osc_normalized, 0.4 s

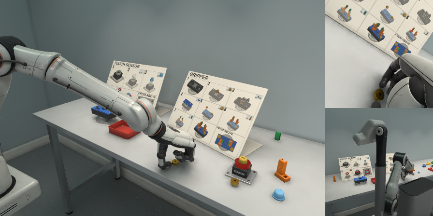R 459 -557 1, 5 -3 -100, 87 -49 6, 21, tips 24 37 155, 24 96 156, 9 61 105, -14 57 94, -30 55 84. Base. Camera -186 -874 521, 80 47 -37, 50 -87 -1

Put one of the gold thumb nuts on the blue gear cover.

[0.000, 0.000, 0.000, 0.000, 0.000, 0.000, 0.81, 0.000, 0.031, 0.000, 0.006, -0.029, 0.003, 0.000, 0.000, 0.000, 0.000, 0.000, 0.000, 0.000, 0.000, 0.000, 0.000, 0.000, 0.000]
